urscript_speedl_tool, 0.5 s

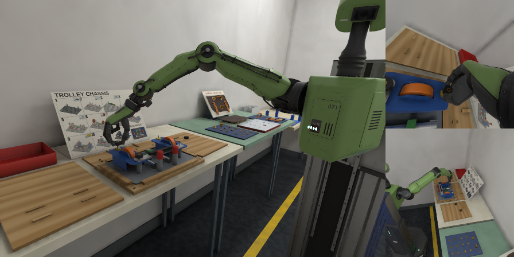R -276 278 776, 0 100 0, -89 0 -45, 19, tips 17 30 124, 24 64 125, 6 62 125, -10 43 56. Base. Camera 383, 2 26 97, 100 -6 0

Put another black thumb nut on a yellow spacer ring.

speedl(in_tool([-0.003, 0.001, 0.010, 0.01, 0.02, 0.05]), a=5)
rq_move(244)
set_thumb([-0.003, 0.000, 0.000])
set_index([0.000, 0.000, 0.000])
set_middle([0.000, 0.000, 0.000])
set_ring([0.000, 0.000, 0.000])
set_base([0.000, 0.000, 0.000])
